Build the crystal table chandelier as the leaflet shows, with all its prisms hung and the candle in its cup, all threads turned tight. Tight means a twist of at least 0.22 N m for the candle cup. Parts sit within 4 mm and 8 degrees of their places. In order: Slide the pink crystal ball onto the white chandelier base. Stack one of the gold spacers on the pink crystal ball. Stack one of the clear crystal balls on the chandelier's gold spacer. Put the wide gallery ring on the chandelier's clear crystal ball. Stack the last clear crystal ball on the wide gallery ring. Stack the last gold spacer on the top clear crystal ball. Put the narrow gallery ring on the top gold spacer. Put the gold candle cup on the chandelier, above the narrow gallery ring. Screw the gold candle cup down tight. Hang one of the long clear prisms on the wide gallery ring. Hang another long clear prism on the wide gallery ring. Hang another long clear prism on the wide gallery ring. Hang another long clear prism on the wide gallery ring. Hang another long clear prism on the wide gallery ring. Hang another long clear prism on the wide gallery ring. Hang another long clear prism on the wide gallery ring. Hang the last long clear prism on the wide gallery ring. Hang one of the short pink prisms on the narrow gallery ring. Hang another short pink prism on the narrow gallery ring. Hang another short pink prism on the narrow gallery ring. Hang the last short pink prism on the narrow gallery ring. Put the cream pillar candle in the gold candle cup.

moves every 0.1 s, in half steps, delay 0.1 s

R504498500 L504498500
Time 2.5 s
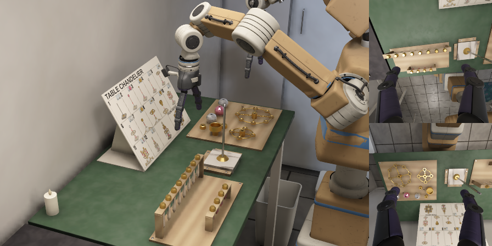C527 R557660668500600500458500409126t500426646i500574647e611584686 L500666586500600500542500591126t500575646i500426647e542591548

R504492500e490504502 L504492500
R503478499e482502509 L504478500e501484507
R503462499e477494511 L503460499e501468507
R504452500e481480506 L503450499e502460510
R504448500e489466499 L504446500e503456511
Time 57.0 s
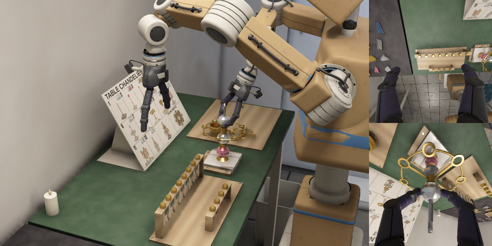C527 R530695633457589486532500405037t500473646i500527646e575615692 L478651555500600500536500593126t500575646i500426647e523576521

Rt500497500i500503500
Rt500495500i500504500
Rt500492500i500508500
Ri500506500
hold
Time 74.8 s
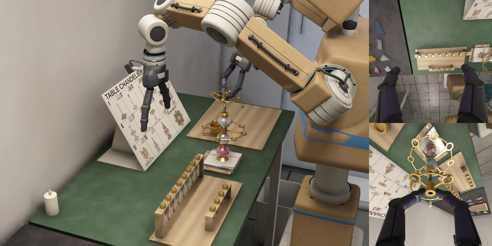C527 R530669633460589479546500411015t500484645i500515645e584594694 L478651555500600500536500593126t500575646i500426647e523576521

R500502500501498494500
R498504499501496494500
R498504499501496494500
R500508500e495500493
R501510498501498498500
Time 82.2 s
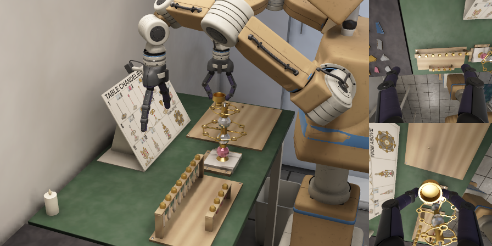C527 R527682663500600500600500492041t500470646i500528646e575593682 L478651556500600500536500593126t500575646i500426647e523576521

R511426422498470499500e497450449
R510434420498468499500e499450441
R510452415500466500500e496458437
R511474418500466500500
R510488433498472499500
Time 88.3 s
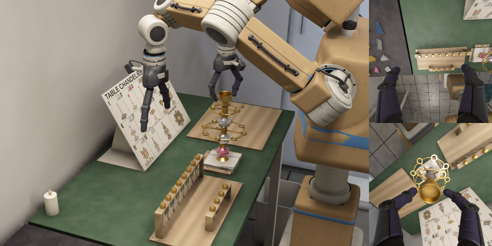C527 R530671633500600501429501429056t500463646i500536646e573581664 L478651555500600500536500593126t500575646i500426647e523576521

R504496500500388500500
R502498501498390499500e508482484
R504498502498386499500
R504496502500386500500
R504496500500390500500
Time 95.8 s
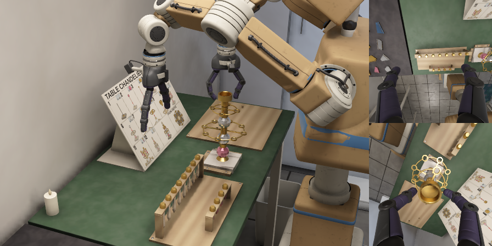C527 R530671633501600500403501478056t500463646i500535647e571586666 L478651555500600500536500593126t500575646i500426647e523576521

R504496500500390500500
R504498500500386500500
R504498502498388499500e507484486
R504496502498388499500
R504496500500386500500
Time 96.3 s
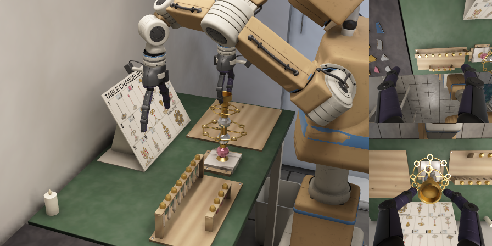C527 R530671633501600500480500402056t500463646i500535647e574579662 L478651555500600500536500593126t500575646i500426647e523576521

R504498500500386500500
R504498502499388502500e510482480
R504498502499388502500
R504496500500388500500e504492488
R504496502500388500500e497502496
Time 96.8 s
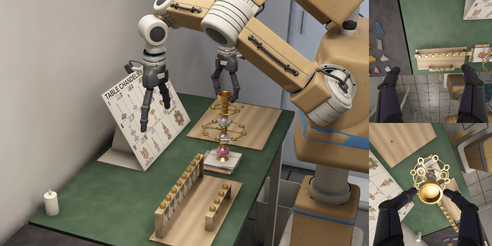C527 R530671633500600500568500426056t500463646i500535647e576575659 L478651555500600500536500593126t500575646i500426647e523576521

R502498501500388500500
R504498502500386500500e496504500
R504498502500388500500e495508506
R504498502500386500500
R504498502500388500500e498504499
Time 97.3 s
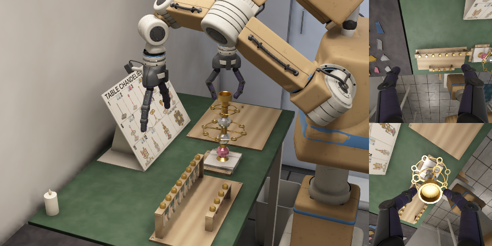C527 R530670633500600500598500521056t500463646i500535647e576575658 L478651555500600500536500593126t500575646i500426647e523576521

R504496502500388500500
R502498501500388500500e496504500
R502498501500390500500e494506504
R504498502498388499500
R504498500500388500500e498502499
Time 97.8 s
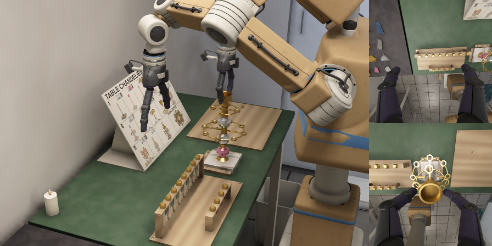C527 R530670633500600500531500595056t500463646i500535647e576575658 L478651555500600500536500593126t500575646i500426647e523576521

R504496500500388500500e495508504
R503496499500386500500
R502498501500384500500
R504498502500412500500
R504498502498456499500
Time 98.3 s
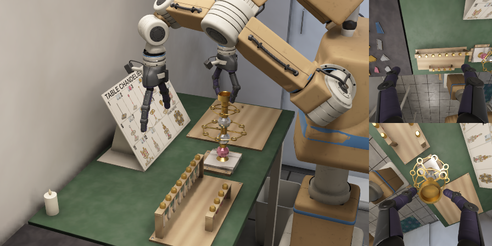C527 R530670633500600500434500575056t500463646i500535647e577574657 L478651555500600500536500593126t500575646i500426647e523576521

R503498499498488499500
hold
Rt500505500i500495500
hold
Rt500505500i500495500
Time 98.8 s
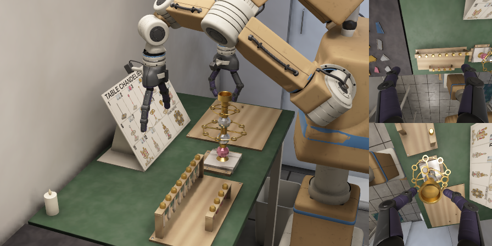C527 R530670633501600500420501561051t500465646i500534647e577573656 L478651555500600500536500593126t500575646i500426647e523576521

Rt500505500i500495500
Rt500502499i500497499
Rt500511497i500484496
Rt500519494i500471490
R504496502t500524492i500465486
R504496502501526503500
R504496502501570503500t500524492i500466487
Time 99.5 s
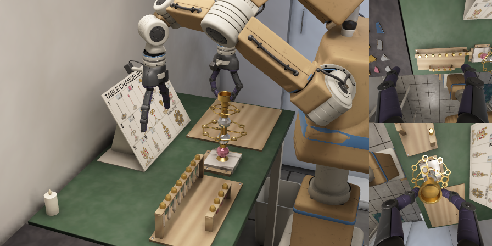C527 R530671633500600500425500566041t500470645i500528646e577573656 L478651555500600500536500593126t500575646i500426647e523576521

R504496502500600500500t500523493i500468488
R504496502500610500500t500522493i500469488
R504496502500612500500t500521494i500470489
R504496500500614500500t500520494i500471490
R504496500500612500500
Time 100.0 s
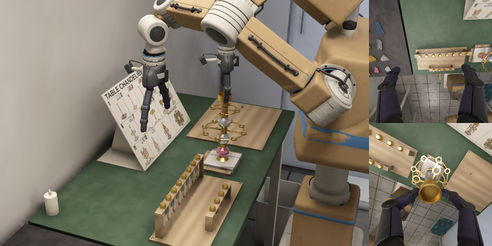C527 R530671633500600500504500600041t500470646i500528646e575577660 L478651555500600500536500593126t500575646i500426647e523576521

R504496500502612501500i500472490
R504496500502612501500t500519494
R504496500500614500500
R504496500500612500500
R504496500500612500500
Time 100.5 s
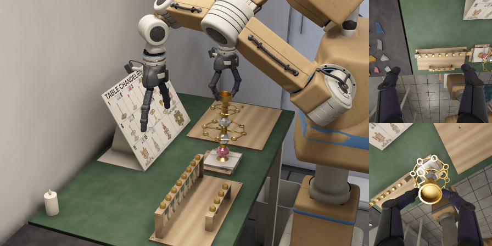C527 R530671633500600500592500538041t500471646i500529646e572583665 L478651555500600500536500593126t500575646i500426647e523576521

R504496500500614500500e492514503
R503498499500612500500e496504495
R504496497500612500500
R503496499500614500500e496502494
R503498499500612500500e499498493
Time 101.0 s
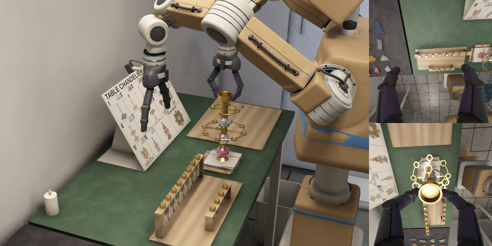C527 R530671633500600500579500439041t500471645i500529646e571585666 L478651555500600500536500593126t500575646i500426647e523576521

R503496499500612500500e497500492
R503496499500614500500e496504495
R503496499500614500500e496504495
R503496499500612500500e498500495
R502496501500614500500e497502496
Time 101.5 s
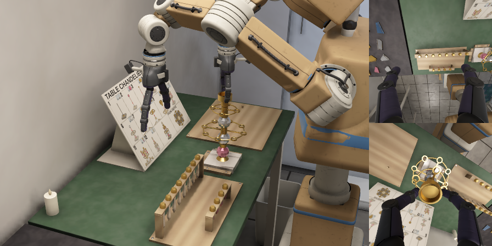C527 R530671633500600500487500401041t500470646i500529646e571585666 L478651555500600500536500593126t500575646i500426647e523577521

R502496501500612500500e497502496
R502496501500614500500e496504498
R502496501500616500500e499500497
R502496501502616501500
R502496501502612501500e498504499
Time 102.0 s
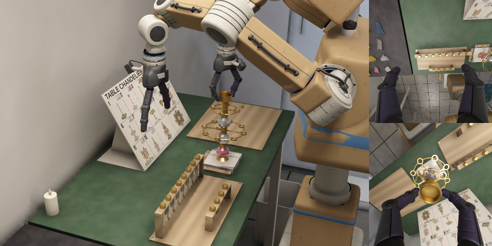C527 R530671633501600500413501451041t500471646i500529646e571585666 L478651555500600500536500593126t500575646i500426647e523576521

R504496502499614502500e499502502
R504498502499588502500
R504498502500544500500
hold
hold
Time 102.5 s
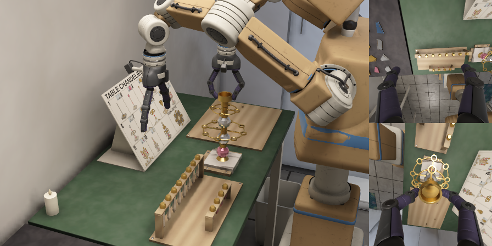C527 R530671633500600500402500521041t500470646i500529646e571587666 L478651555500600500536500593126t500575646i500426647e523576521

R504496502500500500500
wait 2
Rt500510498i500486497
Rt500501500i500499500
Rt500498500i500502500
Rt500496500i500504500
Rt500495500i500506500
Rt500495500
Rt500497500
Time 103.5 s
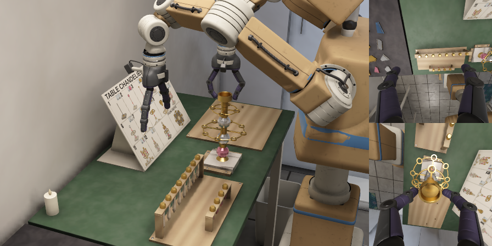C527 R530671633501600500402501521054t500464646i500535647e571586666 L478651555500600500536500593126t500575646i500426647e523576521

Rt500499500
R504498500500476500500
R504498500500434500500
R503498499500406500500
R502498501500396500500e506482488
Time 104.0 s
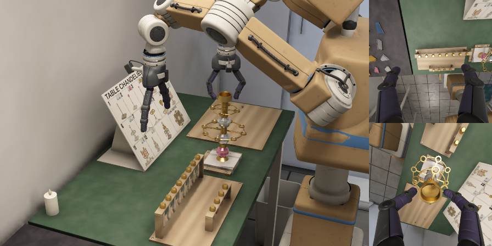C527 R530671633501600500401501490056t500463646i500536647e571586666 L478651555500600500536500593126t500575646i500426647e523576521

R504498502500396500500
R504498500500394500500
R504498500500394500500
R504496500498394499500e510482485
R504498502498396499500
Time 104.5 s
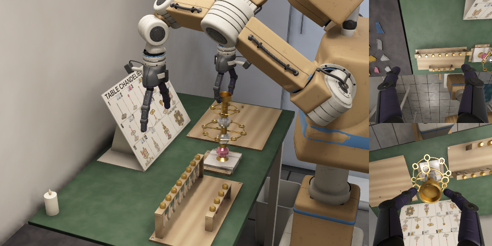C527 R530671633501600500462501408056t500463646i500536647e574580662 L478651555500600500536500593126t500575646i500426647e523576521

R504496502499396502500
R504496500499394502500
R504498500500396500500e506484480
R504498502500394500500
R504498502500396500500e501494489
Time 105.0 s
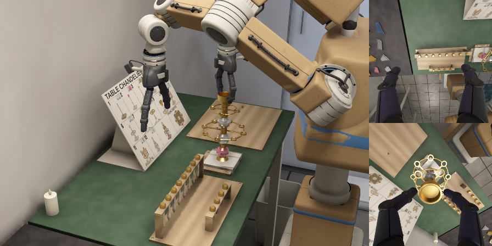C527 R530671633500600500546500411056t500463646i500536647e576576659 L478651555500600500536500593126t500575646i500426647e523576521

R504498502500394500500e497502496
R503498499500396500500
R503498499500396500500e497504501
R504496502500396500500
R503496504500394500500e498504504
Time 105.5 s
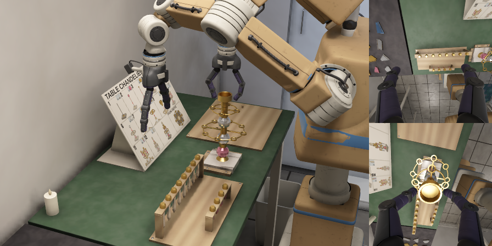C527 R530671633500600500600500498056t500463646i500536647e577574658 L478651555500600500536500593126t500575646i500426647e523576521

R504498502500396500500
R504498502500396500500e497504501
R504498502500394500500e495506504
R504498502497394501500e495508504
R503498499500394500500e497504501
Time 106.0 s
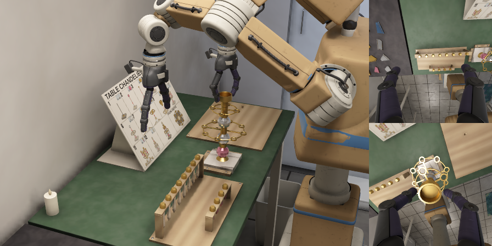C527 R530671633500600500566500575056t500463646i500536647e576575658 L478651555500600500536500593126t500575646i500426647e523576521

R504498500500394500500e496506500
R503498499500394500500
R502498501500396500500e496504498
R504496502500394500500
R504498502500396500500e497504501
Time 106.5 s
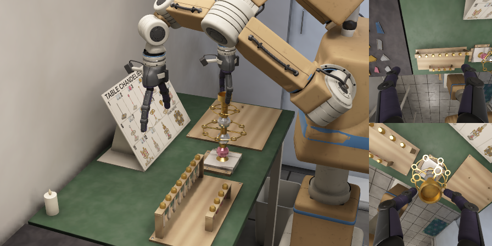C527 R530671633500600500474500596056t500463646i500536647e576575658 L478651555500600500536500593126t500575646i500426647e523576521

R504498502500396500500
R502498501498418499500
R503496499500458500500
hold
R504498502
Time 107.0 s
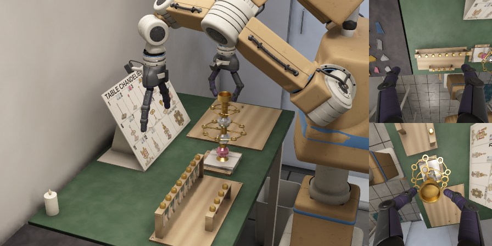C527 R530670633500600500420500560056t500463646i500536647e577574657 L478651555500600500536500593126t500575646i500426647e523576521

Rt500505500i500495500
hold
Rt500505500i500495500
Rt500505500i500495500
Rt500501500i500498500
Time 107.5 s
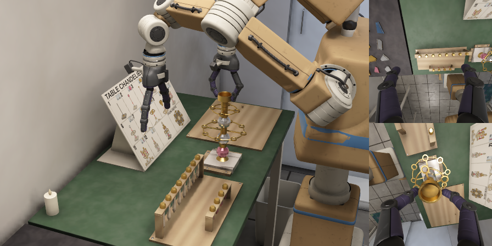C527 R530671633500600500420500560047t500468646i500531647e577574657 L478651555500600500536500593126t500575646i500426647e523576521

Rt500506499i500490498
Rt500515496i500478493
Rt500524492i500467487
R504498500500524500500
R504496500500570500500t500524492i500469488
R504496502499602502500t500521493i500470489
R504496502499610502500t500520494i500471490
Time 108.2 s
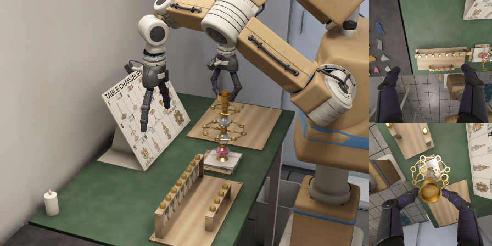C527 R530671633500600500444500583041t500470646i500528646e576576659 L478651555500600500536500593126t500575646i500426647e523576521

R504496502500610500500i500472490
R502498501500612500500t500520494i500473491
R502498501500614500500t500519494i500474491
R504496502500612500500t500519495
R504498502500614500500
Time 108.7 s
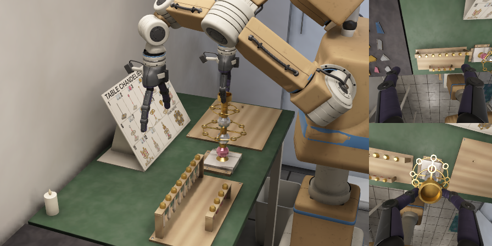C527 R530671633500600500543500590041t500470646i500528646e573581664 L478651555500600500536500593126t500575646i500426647e523576521

R504498502500612500500
R504496502500616500500e491516504
R504498502500614500500t500518495i500475492
R504498502502614501500e491512500
R504498502500614500500i500476492e495506497
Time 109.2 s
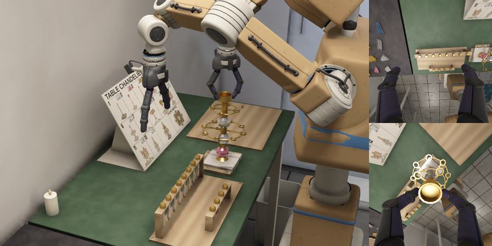C527 R530671633500600500598500519041t500470646i500528646e572585666 L478651555500600500536500593126t500575646i500426647e523577521

R504498500500610500500e499498493
R504498502500612500500t500517495
R504498502500614500500e496502495
R505498503500614500500e498500495
R505498503500614500500e499498493
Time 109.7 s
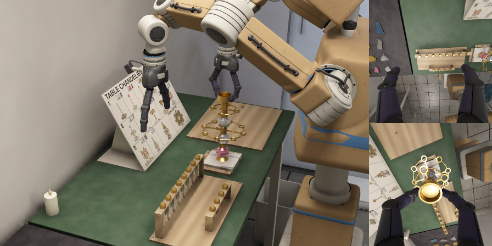C527 R529671633500600500566500425041t500470646i500528646e571585666 L478651555500600500536500593126t500575646i500426647e523576521

R505498503500614500500
R506498501500612500500e497502496
R504498500500614500500e498498495
R504496500500612500500e498500495
R505496503500610500500e496504498
